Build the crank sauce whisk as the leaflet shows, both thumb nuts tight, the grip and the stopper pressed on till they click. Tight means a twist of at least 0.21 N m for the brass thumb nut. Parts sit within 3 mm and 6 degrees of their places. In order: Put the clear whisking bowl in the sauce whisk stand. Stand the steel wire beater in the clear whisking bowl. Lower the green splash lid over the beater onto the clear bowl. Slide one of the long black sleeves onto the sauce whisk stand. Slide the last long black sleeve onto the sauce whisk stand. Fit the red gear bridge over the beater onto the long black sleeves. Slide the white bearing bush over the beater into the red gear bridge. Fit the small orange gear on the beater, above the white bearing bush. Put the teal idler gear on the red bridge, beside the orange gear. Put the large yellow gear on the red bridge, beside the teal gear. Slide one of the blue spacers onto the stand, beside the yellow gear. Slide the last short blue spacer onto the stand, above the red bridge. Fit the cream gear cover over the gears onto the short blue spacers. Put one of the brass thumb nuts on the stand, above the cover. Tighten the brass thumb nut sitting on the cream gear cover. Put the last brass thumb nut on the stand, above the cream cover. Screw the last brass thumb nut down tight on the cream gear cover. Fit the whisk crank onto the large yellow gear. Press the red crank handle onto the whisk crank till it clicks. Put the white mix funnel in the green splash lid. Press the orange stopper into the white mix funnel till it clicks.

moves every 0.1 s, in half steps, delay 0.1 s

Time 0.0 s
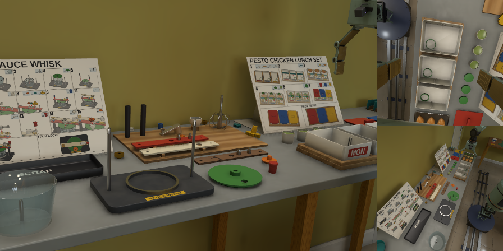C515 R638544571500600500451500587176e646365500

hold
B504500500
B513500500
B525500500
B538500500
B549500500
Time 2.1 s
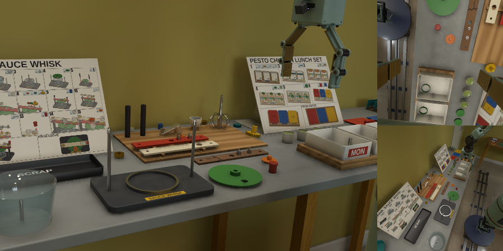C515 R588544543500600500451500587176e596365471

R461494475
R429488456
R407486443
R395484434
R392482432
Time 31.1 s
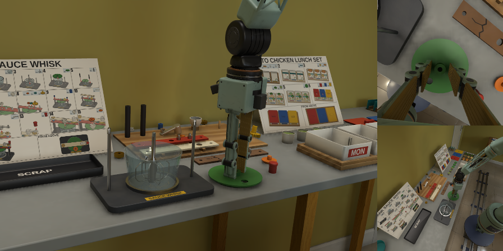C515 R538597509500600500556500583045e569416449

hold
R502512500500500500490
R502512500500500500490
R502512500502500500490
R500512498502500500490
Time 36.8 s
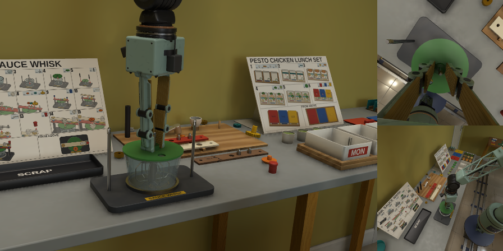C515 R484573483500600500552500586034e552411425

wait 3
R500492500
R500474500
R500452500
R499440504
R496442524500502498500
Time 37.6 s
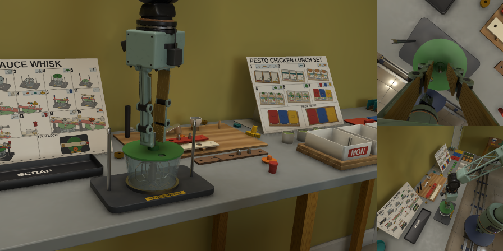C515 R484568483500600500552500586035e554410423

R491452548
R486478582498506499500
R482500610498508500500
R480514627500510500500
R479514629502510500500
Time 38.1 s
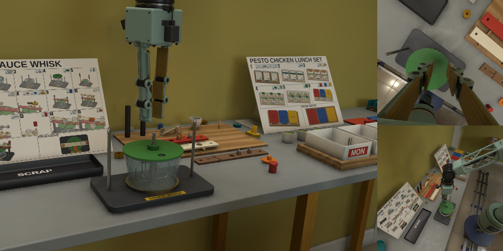C515 R481559498500600499555500584035e553412430

R479514629504510501500
R479516629504508501500
R481514629504508501500
R479516629504510501500
R479516629504510501500
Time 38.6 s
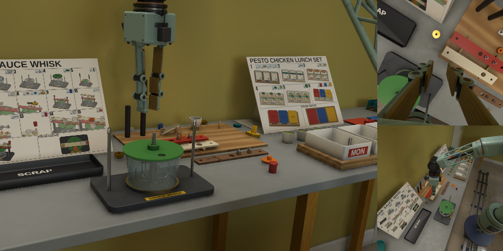C515 R475562534501600498562501579035e542429456

R477516630505510503500
R479518629505510503500
R481516629504508501500
R480516627506508500500
R480516618507508502500
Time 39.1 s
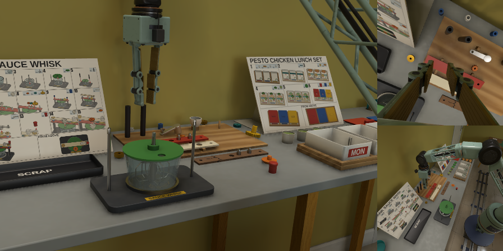C515 R470565564501600498567501574035e536445475

R485514595505508503500
R488512569
R492508535
hold
hold
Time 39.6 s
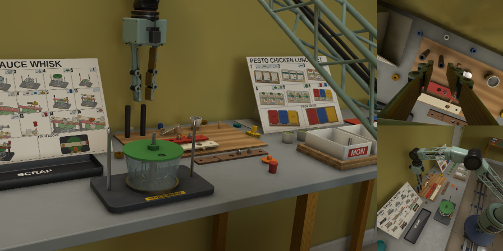C515 R466568585501600498571501570035e531464490

hold
R500514502
R500530502502502500500
R500546502
R500546500
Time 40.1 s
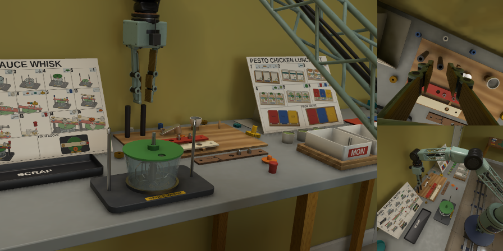C515 R467571585500600500571500570035e531463489

R500536500
R500524500
R500510500
hold
hold
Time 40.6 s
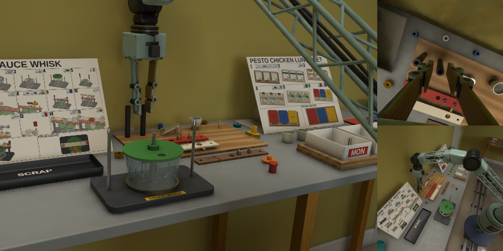C515 R467579585501600500572500570035e531465490

R500500500
R500502500500500500465
hold
hold
hold
hold
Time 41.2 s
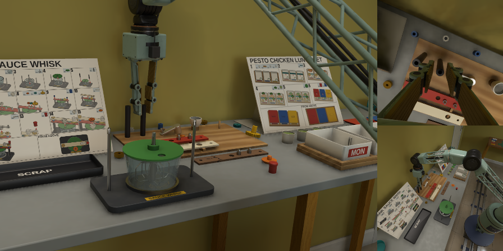C515 R467579585500600500572500570026e531465490

hold
hold
hold
R500482500
R500462500
R500438498
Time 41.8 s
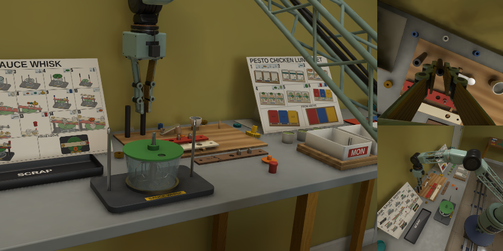C515 R467577585500600500572500570016e531464490

R500430500
R502426500
R500428500
R500428500
R501428496
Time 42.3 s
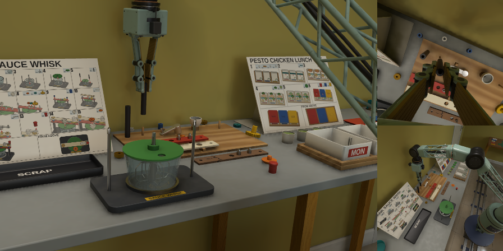C515 R467558585500600501572499570016e533460488

R512430474
R524436447
R535450419
R542468405
R547478393
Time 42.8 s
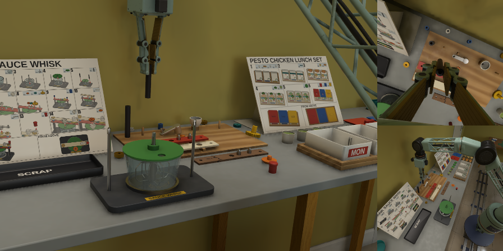C515 R472543573500600501572499570016e538447478

R551476384
R556476377
R556476377
R556476377
R554476377
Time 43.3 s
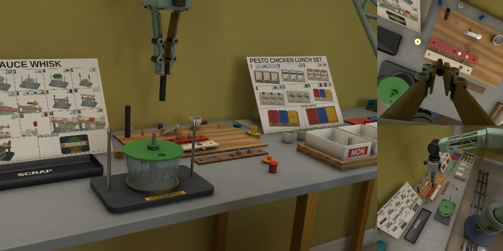C515 R486538542499600503572499570016e553422452

R555478375
R556478377
R554478379
R553478382
R544490402
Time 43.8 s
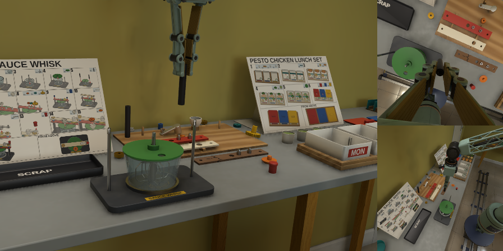C515 R500533510499600503572499570016e569406425

R532504430
R515512463
hold
R500502500
hold
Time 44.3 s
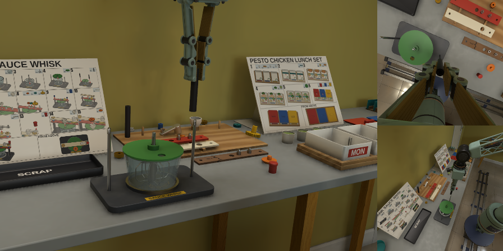C515 R506533497500600501572499570016e577402414

hold
R502510500
R509528494
R511538493
R505532497
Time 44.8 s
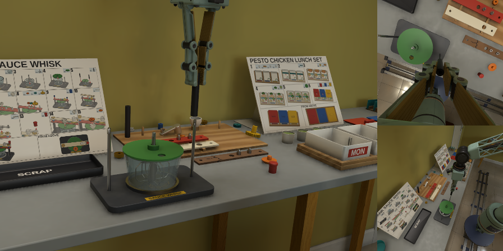C515 R507537497501600500572500570016e576402415

R502518500
R500508500
hold
hold
R500502500
R500520500
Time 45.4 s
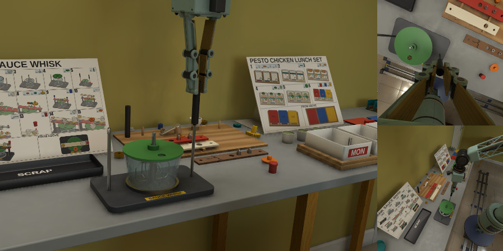C515 R508541496500600500572499570016e575402416

R500544500
R498562500
R498566500
R500568500
R502568500
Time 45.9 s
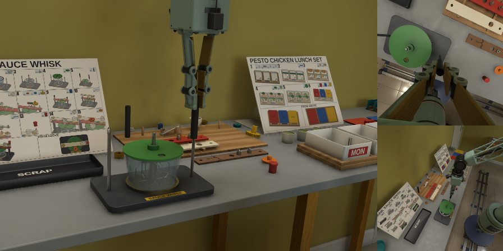C515 R508552496501600500572500570016e571404421

R500570500
R500568500
R500566500
R500560500
R500546500
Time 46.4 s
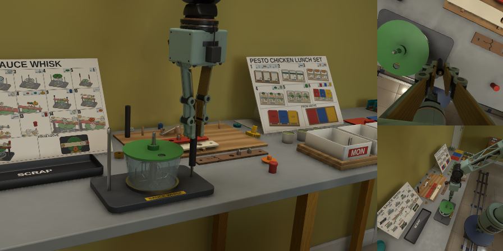C515 R508570497501600500572500570016e565408428

R500528500
R500510500
hold
hold
R500504500500500500510
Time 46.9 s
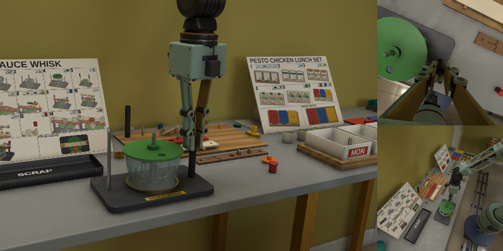C515 R508576497500600500572500570016e562410431

R500504500500500500509
hold
hold
hold
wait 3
R500484500500500500509
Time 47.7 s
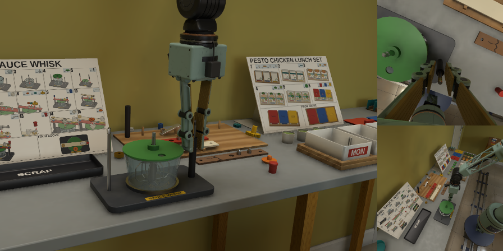C515 R508577497500600500572500570026e562410432

R500466500
R500446500
R500436500
R500430500
R499430502
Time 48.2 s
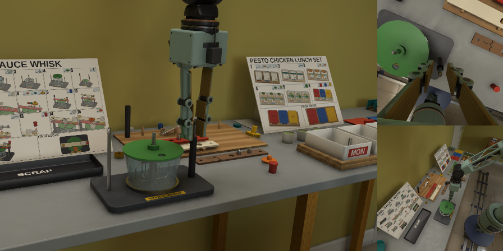C515 R508567497500600501572499570035e566407427

R486438520
R473450542
R451478576
R435506601
R424526618
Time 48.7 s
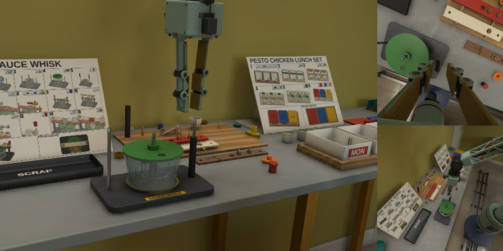C515 R503553504500600501572500570035e567407427

R423528618
R423526618
R424526618
R425526620
R425526620
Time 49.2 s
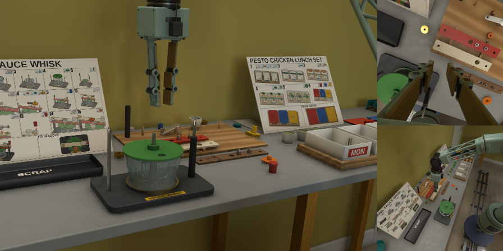C515 R483558534502600498572500570035e548424452

R423528618
R424528616
R427528613
R432526606505500505500
R444522588
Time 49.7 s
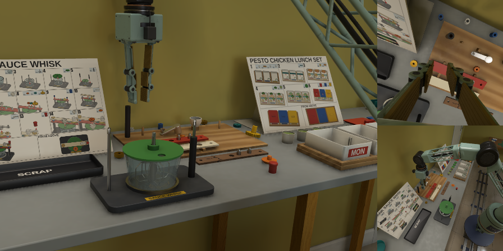C515 R464564564502600498572500570035e532449475

R457518567
R475510539
R490506517
R499502504
hold
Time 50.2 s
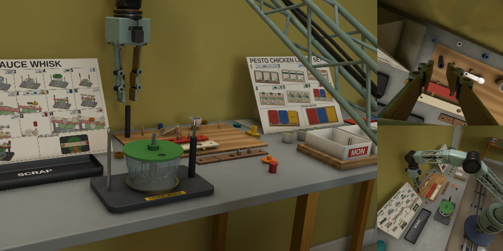C515 R454567578501600499572500570035e525465486

hold
hold
R502514500
R502530500
R500544502
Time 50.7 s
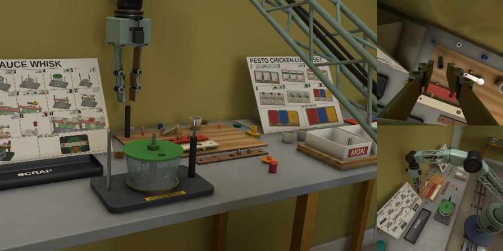C515 R455568578500600500572500570035e525464485

R500546502
R500540500
R500526500
R500510500
hold
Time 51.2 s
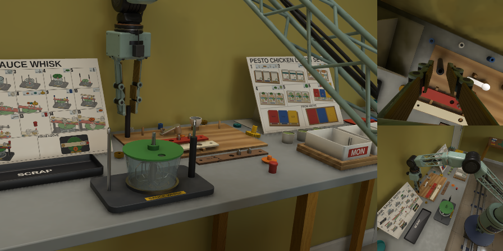C515 R455578578500600500572500570035e524466487

hold
hold
R500500500500500500466
hold
hold
hold
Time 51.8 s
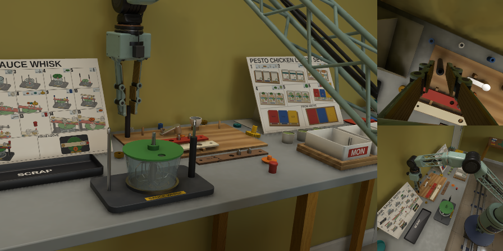C515 R455578578500600500572500570024e524466487

hold
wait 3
R500488500
R500474500
R500456500
R500442498
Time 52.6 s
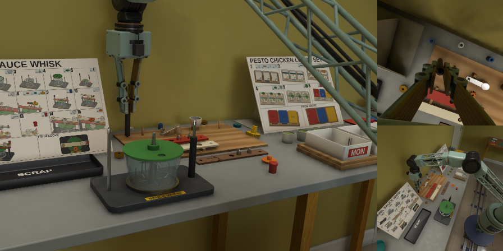C515 R455576578500600500572500570016e525465486

R500420484
R502400467
R503392446
R502398427
R501414407
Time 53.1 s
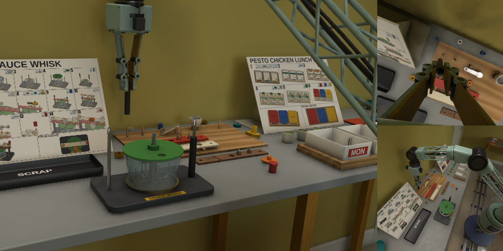C515 R455555572499600501572500570016e528455479

R502430392
R503452382
R503468373
R505478371
R504482369
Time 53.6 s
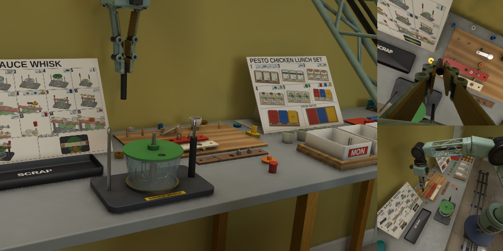C515 R456539544499600502572499570016e535433457

R504484369
R504484369
R504484369
R504484369
R502486370
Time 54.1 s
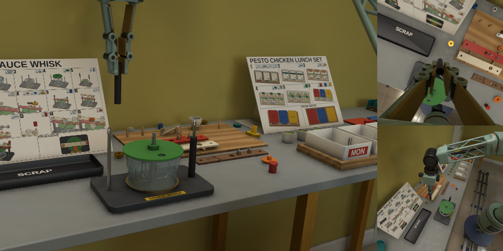C515 R457534511499600502572499570016e544418434

R502484370
R503486373
R505490381
R504502408
R501512440
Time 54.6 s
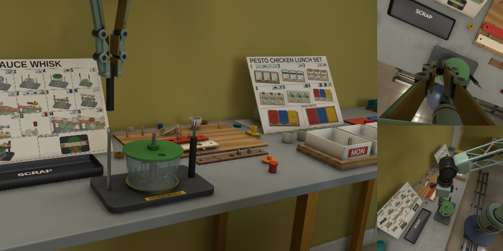C515 R458531478499600503572499570016e553408415

R499514473
hold
hold
hold
R505518495
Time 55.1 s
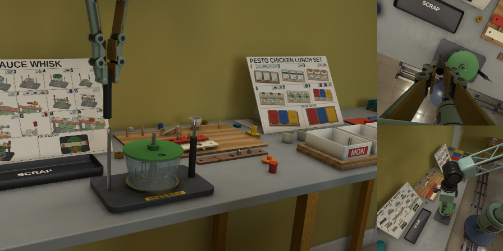C515 R459532470500600500571500570016e553407412

R510536491
R508540492
R503528497
R500514500
hold
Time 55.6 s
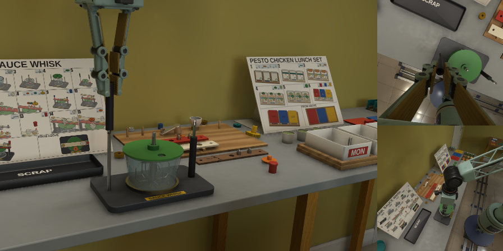C515 R460539469500600500572500570016e553408412

hold
hold
R500522500
R500544500
R498564500
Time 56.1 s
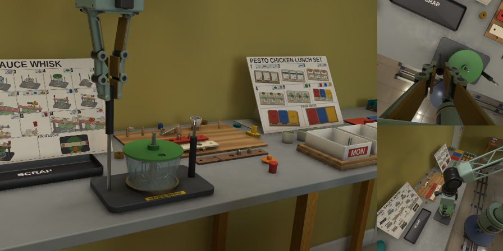C515 R460542469500600500572500570016e552408413

R500570500
R500568500
R500568500
R500570500
R500568500
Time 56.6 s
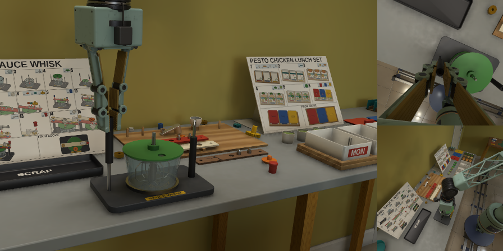C515 R460561469500600500572500570016e545412417

R500566500
R500562500
R500546500
R500528500
R500510500
